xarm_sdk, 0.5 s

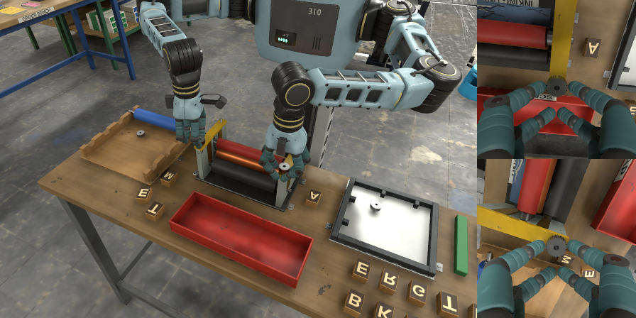R 517 -129 961, 0 0 -100, 93 37 0, 26, tips 19 -21 130, 19 21 131, -19 9 127, -19 -8 126. L 525 119 961, 0 0 -100, -11 99 0, 26, tips 19 22 130, 19 -21 131, -19 -9 127, -19 8 127. Base. Camera 1025 273 1469, -65 -35 -67, -46 89 -1
right.set_servo_cartesian([516.6, -129.5, 961.4, -179.9, 0.0, 111.5])
right.set_gripper_position(200)
right.move_thumb(19.1, -21.3, 129.9)
right.move_index(18.6, 21.2, 130.7)
right.move_middle(-18.6, 9.0, 126.7)
right.move_ring(-18.6, -8.1, 126.3)
left.set_servo_cartesian([525.1, 119.2, 960.6, -179.9, -0.3, -173.5])
left.set_gripper_position(201)
left.move_thumb(18.9, 21.8, 130.0)
left.move_index(18.6, -20.8, 130.5)
left.move_middle(-18.6, -8.6, 126.8)
left.move_ring(-18.6, 8.4, 126.9)
base.move(0.0, 0.0, 0.0)

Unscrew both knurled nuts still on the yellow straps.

right.set_servo_cartesian([496.5, -125.6, 961.1, -179.9, 0.1, 45.4])
right.set_gripper_position(234)
right.move_thumb(19.1, -23.3, 131.0)
right.move_index(18.6, 23.2, 130.6)
right.move_middle(-18.6, 22.7, 131.2)
right.move_ring(-18.6, -23.3, 130.9)
left.set_servo_cartesian([515.5, 101.5, 960.7, -179.8, -0.2, -238.7])
left.set_gripper_position(231)
left.move_thumb(18.9, 23.4, 131.0)
left.move_index(18.6, -23.5, 130.6)
left.move_middle(-18.6, -22.1, 130.3)
left.move_ring(-18.6, 23.4, 130.3)
base.move(0.1, 0.0, 0.0)
